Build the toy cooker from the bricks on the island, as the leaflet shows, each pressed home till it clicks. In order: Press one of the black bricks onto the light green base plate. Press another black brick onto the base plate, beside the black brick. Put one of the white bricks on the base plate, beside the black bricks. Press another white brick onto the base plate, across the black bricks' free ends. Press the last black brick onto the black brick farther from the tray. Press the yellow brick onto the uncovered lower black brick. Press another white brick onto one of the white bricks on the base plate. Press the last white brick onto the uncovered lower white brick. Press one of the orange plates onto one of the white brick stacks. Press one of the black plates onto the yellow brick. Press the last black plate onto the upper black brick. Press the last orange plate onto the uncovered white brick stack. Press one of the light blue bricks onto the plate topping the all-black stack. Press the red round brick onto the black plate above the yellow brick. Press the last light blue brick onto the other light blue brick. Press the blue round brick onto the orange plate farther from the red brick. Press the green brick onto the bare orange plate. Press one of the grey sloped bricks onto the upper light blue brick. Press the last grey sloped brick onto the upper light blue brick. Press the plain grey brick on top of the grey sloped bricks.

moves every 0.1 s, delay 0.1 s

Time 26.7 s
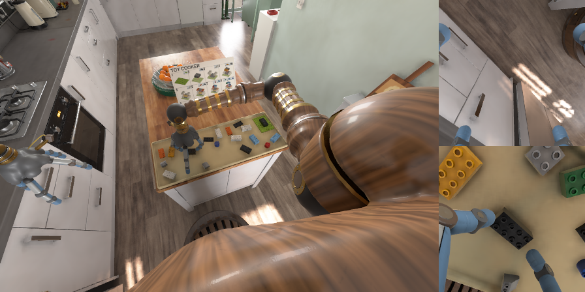C558 R457679356500600500600500508068t500456679i646500657m500543679r354500658e558593376 L328650305500600500591500542195t500610679i610500679m500390679r390500679e331535209

R502507499500500500500
R502504499
hold
R501500500
Rt500503500m500498500
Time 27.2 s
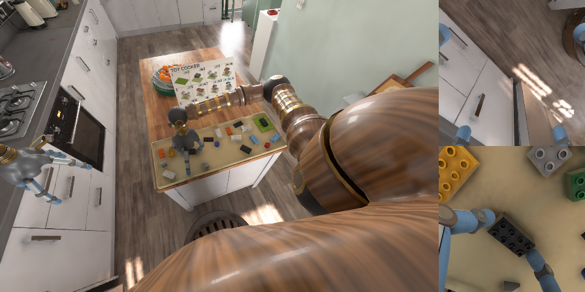C558 R457682356500600500600500508068t500456679i646500657m500543679r354500658e558595375 L329650305500600500591500542195t500610679i610500679m500390679r390500679e331535209

Rt500505500m500496500
Rt500505500m500496500
Rt500505500m500496500
Rt500501499i499500501m500499499r501500500
Ri497500502r502500501
Ri497500503m500499499r503500502
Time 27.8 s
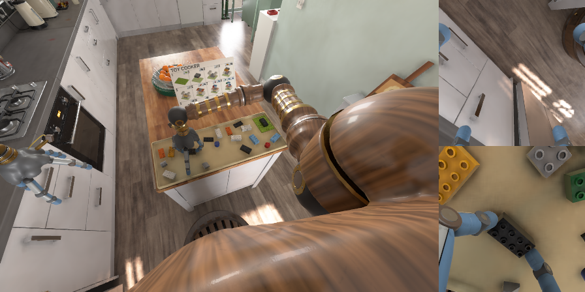C558 R457682356500600500600500508061t500461679i646500657m500541679r354500658e558595375 L329650305500600500591500542195t500610679i610500679m500390679r390500679e331535209

Ri497500503r502500502
hold
Ri499500501r502500502
hold
R501498499t500503499i501500499m500495499
R501494499t500512495i499500501m500482493r504500503
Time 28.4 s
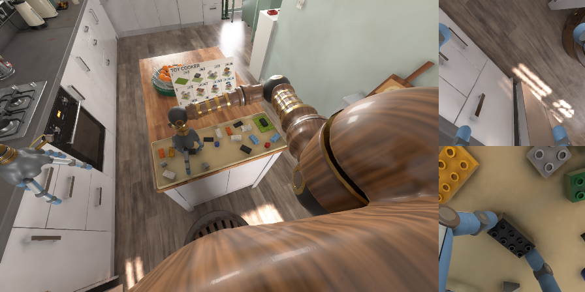C558 R457682356500600500600500508062t500460679i643500660m500541678r358500661e558595375 L329650305500600500591500542195t500610679i610500679m500390679r390500679e331535209

R502488500t500523490i496500503m500468485r508500506
R505480501500501500500t500529485i493500506m500460477r508500506
R510475503500503500500i492500506r508500506
R524481510500507500500i492500506m500460478r508500505e524494499
R538491517500511500500i492500506r508500505e539498495
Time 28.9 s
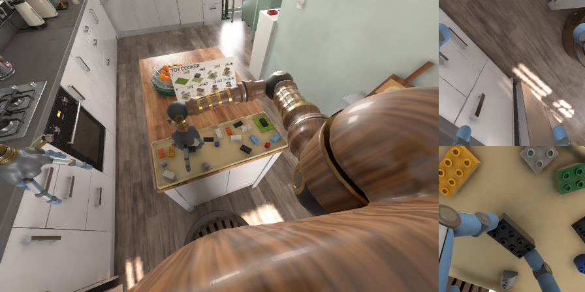C558 R459674357500600500600500506057t500463678i637500665m500539677r366500667e560590376 L329650305500600500591500542195t500610679i610500679m500390679r390500679e332535209

R546497521500513500500t500527486i492500505r508500505e546499492
R548498521500513500500i495500503r508500505e547499489
R547499521499513500500i498500501r509500505
R546498521500513500500i497500502
R547498521500513499500
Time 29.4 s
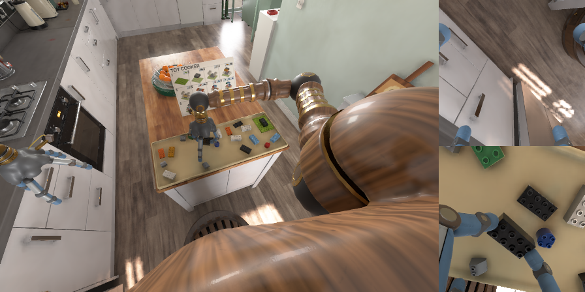C558 R481672367499600500599501483057t500463677i627500672m500539678r378500674e585590371 L328650305500600500591500542195t500610679i610500679m500390679r390500679e331535209

R547499521500513499500i496500502r503500501
R547499521500514499500i499500500
R547498521500514500500e537499479
R547498521500513500500i498500501r501500500e535499478
R547499521500513499500i496500502e533498478
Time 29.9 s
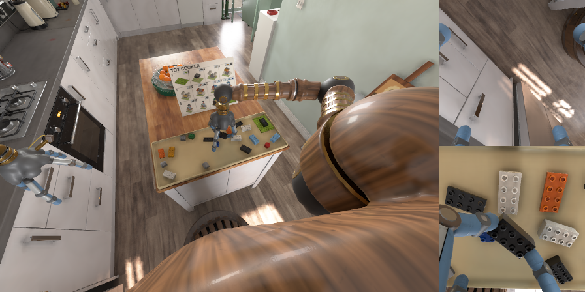C558 R506671379500600500591500458057t500463677i624500674m500539678r384500677e609587360 L328650305500600500591500542195t500610679i610500679m500390679r390500679e331535209

R547499522500513499500
R547499522500514500500
R546498521501514500500i497500501
R546498520501513499500
R547499521500513499500
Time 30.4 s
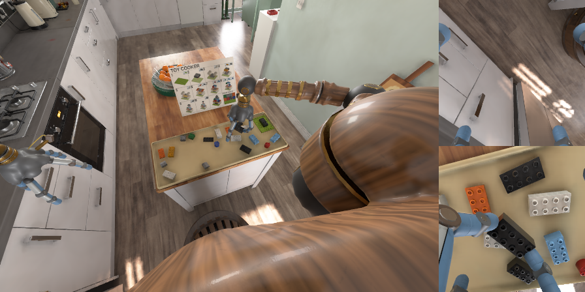C558 R531671391499600500577500436057t500463677i620500676m500539678r385500677e625585347 L328650305500600500591500542195t500610679i610500679m500390679r390500679e331535210

R547499521500513500500i497500501e518499481
R546498521501513500500e515502482
R546498520501514499500
R546499520500514499500
R544499520500513500500
